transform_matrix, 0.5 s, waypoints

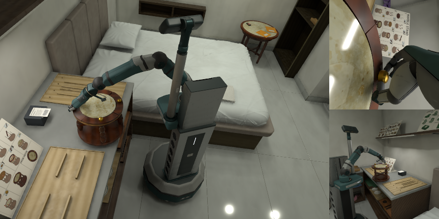R 107 732 1024, 48 36 -80, -59 81 0, 16, tips 17 23 106, 17 66 108, 6 43 75. Base. Camera -960 663 2048, 63 -31 -71, -34 -93 11
matrix: -0.647 -0.589 0.484 0.107 -0.470 0.808 0.356 0.732 -0.601 0.002 -0.799 1.024; gripper: 0.016; thumb: 0.017 0.023 0.106; index: 0.017 0.066 0.108; middle: 0.006 0.043 0.075
base: 0.000 0.000 0.000

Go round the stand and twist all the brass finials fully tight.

matrix: -0.647 -0.588 0.487 0.107 -0.469 0.809 0.354 0.732 -0.602 0.001 -0.799 1.024; gripper: 0.000; thumb: 0.018 0.036 0.103; index: 0.020 0.052 0.102; middle: 0.006 0.043 0.071
